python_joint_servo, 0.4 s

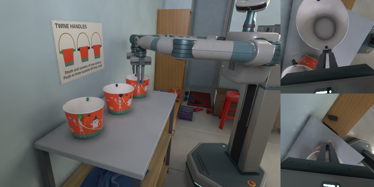R joints 93 32 -90 74 -88 91 -57, 728 -235 137, 0 1 -100, -99 -16 0, 12. L joints 93 7 -90 69 92 -91 -19, 693 -24 138, 1 -1 -100, -99 -16 0, 12. Torso joints 634. Base. Camera 719 1071 470, -2 -93 -35, -100 2 2
right.servo_j([1.618, 0.557, -1.570, 1.296, -1.540, 1.595, -0.992])
right.gripper.move(0.012)
left.servo_j([1.624, 0.126, -1.575, 1.208, 1.613, -1.580, -0.331])
left.gripper.move(0.012)
torso.move(0.634)
base.move(0.000, 0.000, 0.000)

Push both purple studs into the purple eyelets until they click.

right.servo_j([1.621, 0.555, -1.573, 1.293, -1.543, 1.600, -0.993])
right.gripper.move(0.030)
left.servo_j([1.626, 0.124, -1.579, 1.204, 1.612, -1.586, -0.332])
left.gripper.move(0.030)
